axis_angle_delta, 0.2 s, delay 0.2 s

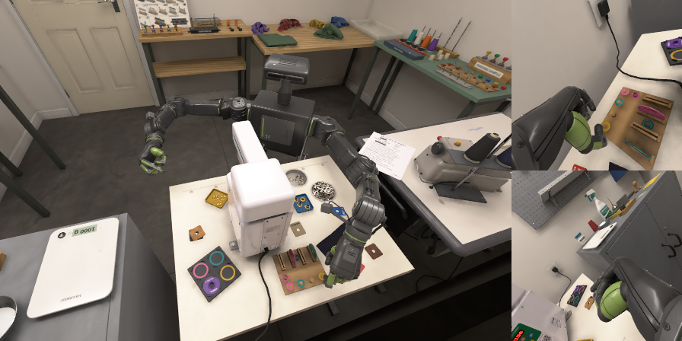R 575 -296 907, 36 92 -17, 93 -37 0, 0, tips 21 44 80, 17 48 125, 6 44 74, -10 40 66, -22 39 60. L 690 314 824, 2 -17 -98, -100 -2 -2, 16, tips 17 -25 106, 17 -69 107, 6 -43 74, -10 -40 66, -21 -39 59. Base. Camera 998 171 1515, -65 -19 -73, -33 94 4

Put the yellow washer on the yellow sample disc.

right position: 0.0 0.0 0.0; thumb: 0.0 0.0 0.0; index: 0.0 0.0 0.0; middle: 0.0 0.0 0.1; ring: 0.0 0.0 0.0; little: 0.0 0.0 0.0
left position: -0.2 0.1 -3.2; rotation: 0.30 0.19 -0.93 0.4; gripper: 1.5; thumb: 0.0 0.0 0.0; index: 0.0 0.0 0.0; middle: 0.0 0.0 -0.1; ring: 0.0 0.0 0.0; little: 0.1 0.0 0.0
base: 0.0 0.0 0.0
